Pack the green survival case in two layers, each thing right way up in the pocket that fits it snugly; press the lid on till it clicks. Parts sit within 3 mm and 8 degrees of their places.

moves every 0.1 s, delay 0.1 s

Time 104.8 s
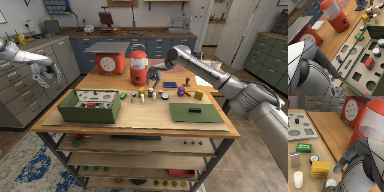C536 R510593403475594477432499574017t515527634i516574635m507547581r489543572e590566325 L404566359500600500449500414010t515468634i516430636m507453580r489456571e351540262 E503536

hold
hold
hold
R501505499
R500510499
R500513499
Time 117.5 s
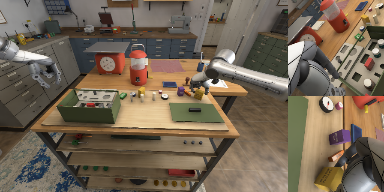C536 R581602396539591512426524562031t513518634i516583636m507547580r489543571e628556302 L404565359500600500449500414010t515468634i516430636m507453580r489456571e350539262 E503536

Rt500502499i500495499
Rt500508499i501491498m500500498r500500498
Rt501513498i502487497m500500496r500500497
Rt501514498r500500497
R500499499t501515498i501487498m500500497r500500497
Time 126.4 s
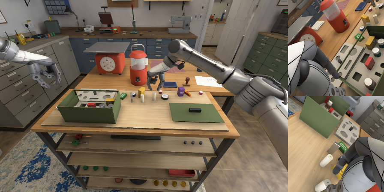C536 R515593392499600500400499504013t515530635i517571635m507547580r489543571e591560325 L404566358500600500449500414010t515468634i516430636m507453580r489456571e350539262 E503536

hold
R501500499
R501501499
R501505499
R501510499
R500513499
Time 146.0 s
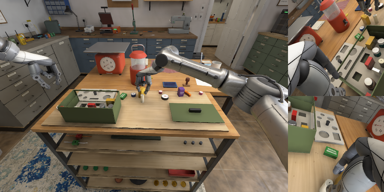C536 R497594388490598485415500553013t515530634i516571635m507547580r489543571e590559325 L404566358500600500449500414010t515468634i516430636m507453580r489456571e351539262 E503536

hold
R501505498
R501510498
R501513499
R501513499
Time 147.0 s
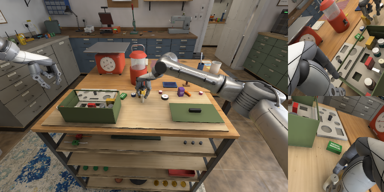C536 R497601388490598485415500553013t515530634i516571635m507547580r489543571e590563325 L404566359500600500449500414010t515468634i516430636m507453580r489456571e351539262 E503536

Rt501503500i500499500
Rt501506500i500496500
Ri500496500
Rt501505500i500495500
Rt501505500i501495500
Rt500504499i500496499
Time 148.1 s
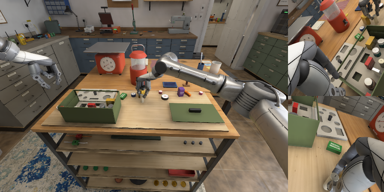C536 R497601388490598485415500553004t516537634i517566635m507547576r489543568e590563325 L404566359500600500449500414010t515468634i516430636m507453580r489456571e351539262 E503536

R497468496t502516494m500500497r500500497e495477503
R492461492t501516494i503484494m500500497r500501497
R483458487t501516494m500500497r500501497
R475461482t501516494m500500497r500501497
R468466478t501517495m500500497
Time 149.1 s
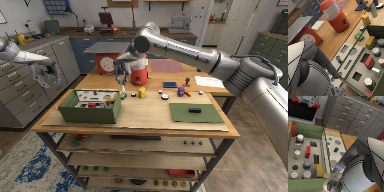C536 R470570370491598485415500553004t516537634i517566635m507548568r489547560e575543329 L404566359500600500449500414010t515468634i516430636m507453580r489456571e351540262 E503536

R458508471t501516495
R460515472t501516495
R466526476t501516495
R473535481t501517495
R484539488t501517495
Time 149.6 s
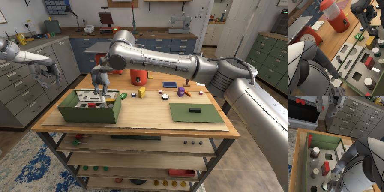C536 R451578358491598485415500553004t516537634i517566635m507548568r489547560e564545330 L405566359500600500449500414010t515468634i516430636m507453580r489456571e351540262 E503536

R495537494t501517495e495518501
R500529498t502517494e500514501
R501521499t502517494e499509501
R501511498t502517494
Rt501516494
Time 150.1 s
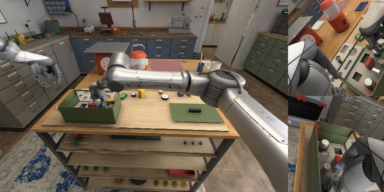C536 R448594356490598485415500553004t516537634i517566635m507548568r489547560e561555331 L405566359500600500449500414010t515468634i516430636m507453580r489456571e351539262 E503536

Rt501516494
Rt502516495
Rt502516495
R502502499501500501500t502516495i502484495
R503504499502500502500t502517495
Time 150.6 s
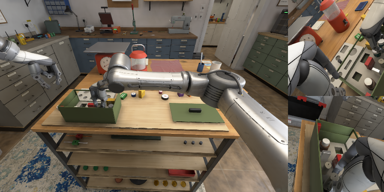C536 R448594356490598486415499553004t516537634i517566635m507548568r489547560e562556331 L405566359500600500449500414010t515468634i516430636m507453580r489456571e351540262 E503536

R503504499t502517495
R501503499t502516494
R500503498t502516494
R501504498t502516494
R501504499t502516495
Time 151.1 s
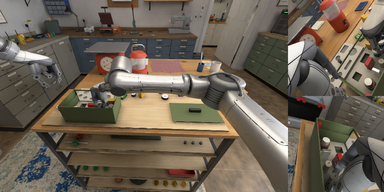C536 R449596356489598487415498553004t516537634i517566635m507548568r489547560e563557331 L405566359500600500449500414010t515468634i516430636m507453580r489456571e351540262 E503536

R501504499t502516495
Rt502516495
Rt502516495
Rt502516495
Rt502516495
R501501499t502516495
R501504499t502516494
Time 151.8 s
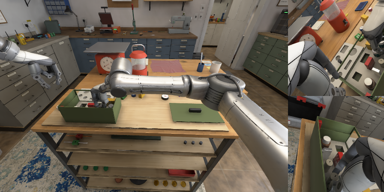C536 R449597356489598487415498553004t516537634i517566635m507548568r489547560e563558331 L405566359500600500449500414010t515468634i516430636m507453580r489456571e351540262 E503536

R502507499t502516494
R502508499t501516495
R501507499t501512497i502487496
Rt500504499i500496499
Rt500500499i500501500
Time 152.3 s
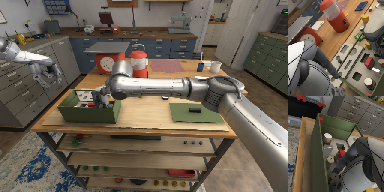C536 R449600356489598487415497553004t516537634i517566635m507548568r489547560e563560330 L405566359500600500449500414010t515468634i516430636m507453580r489456571e351540262 E503536

Rt500500499
Rt500499500i500501500
R501501499
Rt500497500i500503500
hold
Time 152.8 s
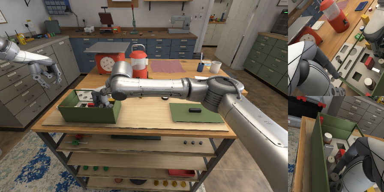C536 R449600356489598487415498553008t516534634i516569636m507548568r489547560e563560330 L405566359500600500449500414010t515468634i516430636m507453580r489456571e351540262 E503536

Rt500497500i500502500m500500501r500499501
Rm500499505r500498505
R501499499m500499506r500497507
R502491499501503500500t500499500r500498507
R504481501502506499500t500497500i500501500m500498505r500499506
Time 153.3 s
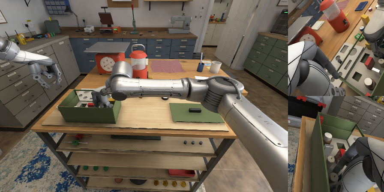C536 R449600356489598487416498554012t515531634i517571636m507547573r489544566e563560330 L405566359500600500449500414010t515468634i516430636m507453580r489456571e351540262 E503536

R508472505503510498500t499494500i500504500m500498505
R512468509504514497500t499491500i500508500
R516471513504517496500t498490500i499510500m500500502r500500501
R518476516504517495500t499491500i500509500m500501502
R520480518504518495500m500502502
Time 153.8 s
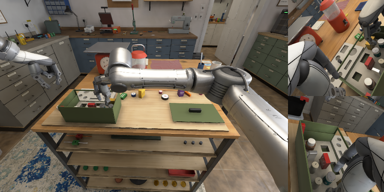C536 R454586361491599495430498571026t514521634i516581636m507545578r489543571e565548330 L405566359500600500449500414010t515468634i516430636m507453580r489456571e351540262 E503536

R521484518504518495500
R521487519503517494500
R521489519503517494500e494479498
R521492519503518494500e493481498
R522494519503518494500e492484498
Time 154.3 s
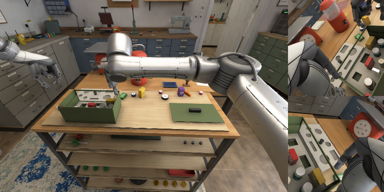C536 R464578371499600501453499588033t513517634i517585636m507547580r489543571e564541330 L405566359500600500449500414010t515468634i516430636m507453580r489456571e351540262 E503536

R522496520502517494500e490486498
R522497520502517493500
R521498520501517493500
R521501520501517493500
R521503520501518494500
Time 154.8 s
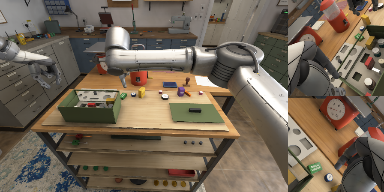C536 R477576383513599502486500599033t513517634i517585636m507547580r489543571e559534329 L405566359500600500449500414010t515468634i516430636m507453580r489456571e351540262 E503536

R522504521501518494500
R522507521500517493500
R521510520499517493500
R521513520499517494500
R520516520499517494500
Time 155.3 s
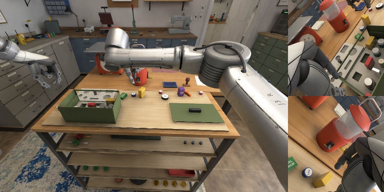C536 R487579394523597496515500599033t513517634i517585636m507547580r489543571e552535329 L405566359500600500449500414010t515468634i516430636m507453580r489456571e351540262 E503536

R519522518499517494500
R516526515498516494500
R511527510499512495500
R505524504500508497500
R502515500500504499500
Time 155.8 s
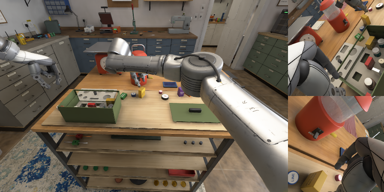C536 R496589402529594485543501590033t513517634i517585636m507547580r489543571e540543328 L405566358500600500449500414010t515468634i516430636m507453580r489456571e351539262 E503536

hold
hold
hold
R502505498e497497499
R502510498e496501500
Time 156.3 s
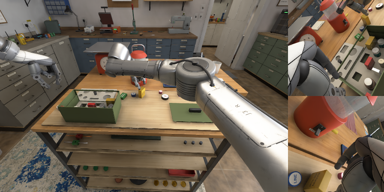C536 R496593403530594484546500589033t513517634i517585636m507547580r489543571e537545328 L405566358500600500449500414010t515468634i516430636m507453580r489456571e351539262 E503536

R502512498
R501513498
R501512498
R501510498
R501506498
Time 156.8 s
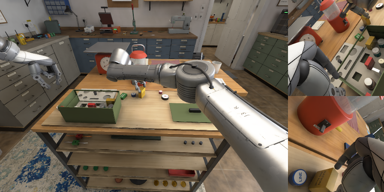C536 R496599402530594484546500589033t513517634i517585636m507547580r489543571e538548328 L405566358500600500449500414010t515468634i516430636m507453580r489456571e351540262 E503536

hold
hold
Rt501504500i500496500
Rt501505500i500495500
Rt501505500i500495500
Rt501504500i500494499
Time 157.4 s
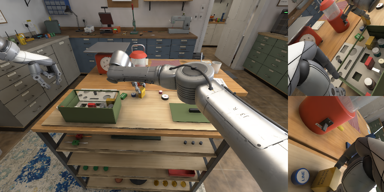C536 R496600402530594484546500589027t514520634i517581636m507547580r489543571e538549328 L405566358500600500449500414010t515468634i516430636m507453580r489456571e351539262 E503536

Rt500502500i500496499
Rt500507499i500492499m500500498r500500498
Rt501512498i501488498m500500496r500500497
Rt501513498r500500497
R501495499500499500500t501514497i502486497m500500497r500500497
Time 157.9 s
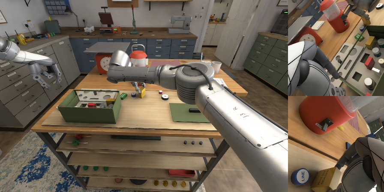C536 R496600402530594484546500589026t514521634i516579635m507547578r489544570e538549328 L405566358500600500449500414010t515468634i516430636m507453580r489456571e351540262 E503536

R501485499500498500500t501514498m500500497r500500497
R499474497500494500500t500513498m500500497r500500497
R495468494500488500500t500513498m500500497r500501497
R490468492500483500500t501514498m500500497r500501497e513475498
R486472490500481500500t501514498m500500497r500501497
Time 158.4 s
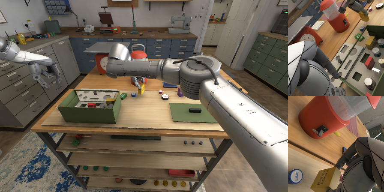C536 R495591402531594487538500593025t514521634i517578635m507547573r489544565e541543328 L405566358500600500449500414010t515468634i516430636m507453580r489456571e351539262 E503536

R483476489500480500500t501514498m500500497r500501497
R482480489500480500500t501514497m500501497
R482483488500480501500t501514497r500501498
R482485488500480501500t501514497r500501499
R481487488500480501500t501513498
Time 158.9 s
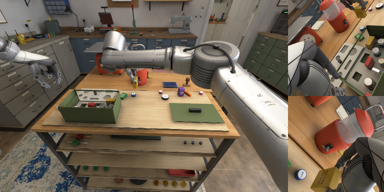C536 R486579397534594499502500600026t514521634i517578635m507548568r489546561e548534328 L405566359500600500449500414010t515468634i516430636m507453580r489456571e351540262 E503536

R480488488500480500500t501513498
R480490488500481500500t501513498e501491498
R480491488500481501500t501514498
R481492487500480501500t501514498i501487498
R481493487500480501500t501514498
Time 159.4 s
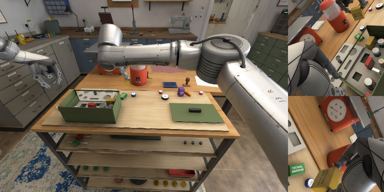C536 R475573392532594512467500594026t514521634i517578635m507548568r489546560e551530327 L405566359500600500449500414010t515468634i516430636m507453580r489456571e351540262 E503536

R481494488500480500500t501514497
R480495488499480500500t500513497
R480495488499480500500t500513497
R480496488500481501500t500513497i501486497
R480497487500481501500t500513498e498499499
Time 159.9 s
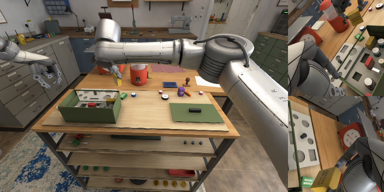C536 R463569386526594523432500574026t514522634i517579636m507548568r489546560e552531328 L405566359500600500449500414010t515468634i516430636m507453580r489456571e351540262 E503536

R481498487500480501500t500513498e496499500
R481498488500480501500t500513498e495501500
R480500488500480501500t501514498e494503500
R480502488500480500500t501514498
R481503488500480500500t501514497
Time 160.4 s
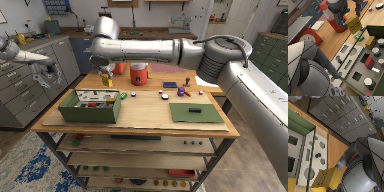C536 R452568381516594530412500548026t514521634i516578635m507548568r489546560e551531328 L405566359500600500449500414010t515468634i516430636m507453580r489456571e351540262 E503536

R481506488500481501500t500514497
R481508489500481501500t500514497
R484516490500482501500t500514498
R488528491500484500500t500514498
R494538495500489500500t500514498
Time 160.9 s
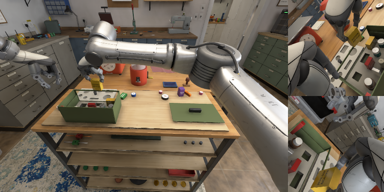C536 R441572376505594534401500514026t514521634i516578635m507548568r489546560e547536328 L405566359500600500449500414010t515468634i516430636m507453580r489456571e351540262 E503536

R498542498500494500500t500514497
R500539498t500514497e499521502
R501530498500500501500t500514497e501513501
R502518498t500514498
Rt500514498
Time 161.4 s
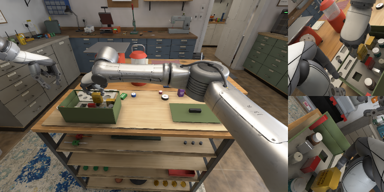C536 R439593375501594534400500504026t514521634i516578635m507548568r489546560e547549330 L405566358500600500449500414010t515468634i516430636m507453580r489456571e351540262 E503536

R501501499t500514498
Rt500514497
Rt500514497
Rt500514497
R500502499500500499500t500514497
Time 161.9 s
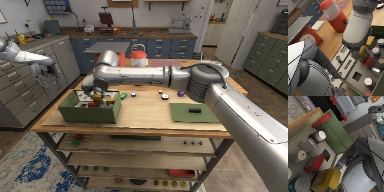C536 R439593375501594534400499504026t514521634i516578635m507548568r489546560e547549330 L405566359500600500449500414010t515468634i516430636m507453580r489456571e351540262 E503536

R500503499500500498500t499514498
R500503498t499514498
R501503498t499514498
R501503499t499514497
R501503499t499514497
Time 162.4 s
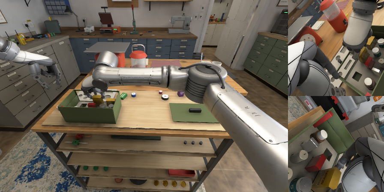C536 R439595375503594534400501504026t514521634i516578635m507548568r489546560e546549330 L405566359500600500449500414010t515468634i516430636m507453580r489456571e351540262 E503536

R501504498t499514497
R501503498t499514497
Rt499514497
Rt499514497
Rt499514498
Rt499514498
